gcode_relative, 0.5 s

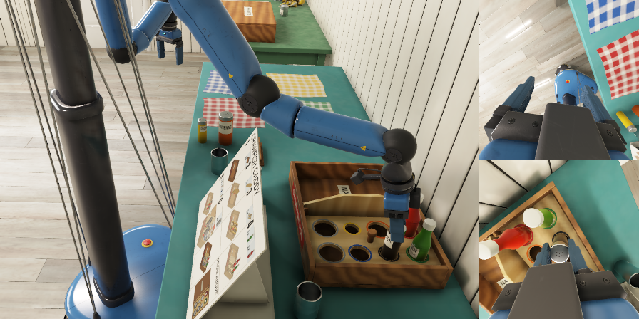R 362 -750 136, 14 -20 -97, -84 -54 -1, 36. L 370 400 167, 0 0 -100, 30 -95 0, 94. Base. Camera -358 -1095 799, 49 66 -57, 82 -57 4

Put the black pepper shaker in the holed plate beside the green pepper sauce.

T1 G91 G1 X-0.5 Y0.5 Z-12.0 A0.0 B0.0 C0.0 S0.0
